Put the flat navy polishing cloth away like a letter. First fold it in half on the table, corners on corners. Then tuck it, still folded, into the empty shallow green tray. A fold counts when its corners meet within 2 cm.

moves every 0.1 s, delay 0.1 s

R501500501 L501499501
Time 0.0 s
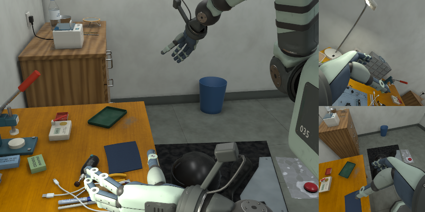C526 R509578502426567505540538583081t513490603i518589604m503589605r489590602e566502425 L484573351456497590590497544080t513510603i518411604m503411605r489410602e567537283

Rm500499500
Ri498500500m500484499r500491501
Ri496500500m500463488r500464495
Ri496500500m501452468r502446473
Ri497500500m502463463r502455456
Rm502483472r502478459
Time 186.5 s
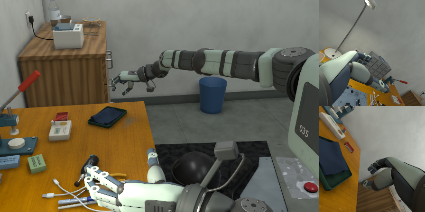C526 R460635564453586521413451504033t512517605i520562605m505562605r492534555e538583501 L484573352456497590590497544080t513510603i518411604m503411605r489410602e567537283

R515486477497506497500t500488500i500511500m500511500e475459476
R519484475496508496500t500490500i500510500m500510500
R521481473496509496500m500506500
R522480472496509496500
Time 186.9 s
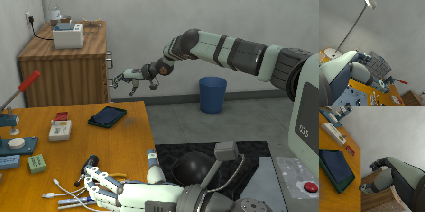C526 R467630554458588521412455515058t512504605i520575605m505575605r492534555e527566490 L484573351456497590590497544080t513510603i518411604m503411605r489410602e567537283

R522480473496509496500
R521481475496509497500
R518484479497507497500
R514489485498505497500
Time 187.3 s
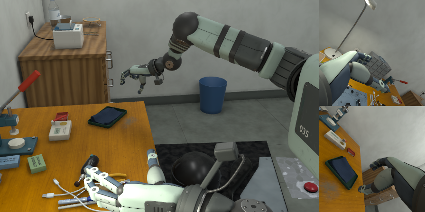C526 R475622542465591521413460529061t512502605i520576605m505576605r492534555e521551476 L484573351456497590590497544080t513510603i518411604m503411605r489410602e567537283

R508494491498503498500
R504497497
hold
hold
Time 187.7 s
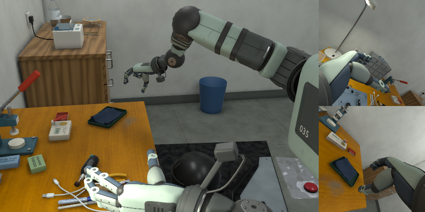C526 R478620539468593520413463533061t512502605i520576605m505576605r492534555e520546470 L484573351456497590590497544080t513510603i518411604m503411605r489410602e567537283

hold
hold
hold
R500500500
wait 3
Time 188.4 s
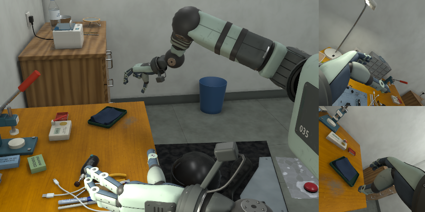C526 R478620539468593520413463533061t512502605i520576605m505576605r492534555e520546471 L484573351456497590590497544080t513510603i518411604m503411605r489410602e567537283

hold
hold
hold
hold
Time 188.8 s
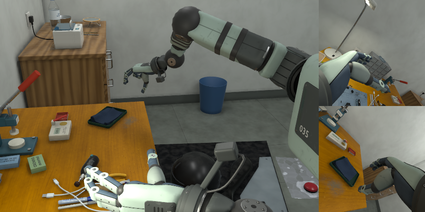C526 R478620539468593520413463533061t512502605i520576605m505576605r492534555e520546471 L484573351456497590590497544080t513510603i518411604m503411605r489410602e567537283

hold
hold
hold
hold
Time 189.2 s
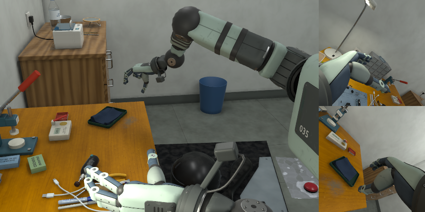C526 R478620539468593520413463533061t512502605i520576605m505576605r492534555e520546471 L484573351456497590590497544080t513510603i518411604m503411605r489410602e567537283

done
